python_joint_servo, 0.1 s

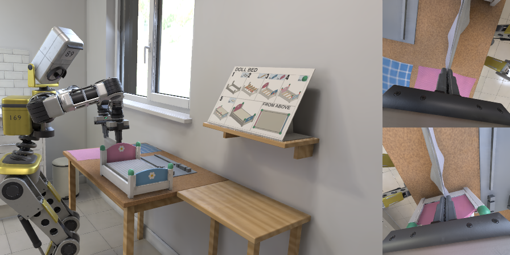R joints 110 0 -112 92 -74 71 -21, 395 50 148, 7 -5 -100, 96 28 5, 2. L joints 98 73 -100 132 -90 77 -16, 342 239 147, 9 -14 -99, -96 -28 -5, 2. Torso joints 365. Base. Camera 199 -1616 547, 34 93 -18, 94 -33 6
right.servo_j([1.923, 0.006, -1.959, 1.605, -1.283, 1.244, -0.362])
right.gripper.move(0.002)
left.servo_j([1.703, 1.282, -1.740, 2.296, -1.573, 1.344, -0.280])
left.gripper.move(0.002)
torso.move(0.365)
base.move(0.000, 0.000, 0.000)

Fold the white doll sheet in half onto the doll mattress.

right.servo_j([1.929, 0.009, -1.953, 1.607, -1.278, 1.250, -0.364])
right.gripper.move(0.000)
left.servo_j([1.710, 1.281, -1.732, 2.297, -1.563, 1.356, -0.279])
left.gripper.move(0.000)
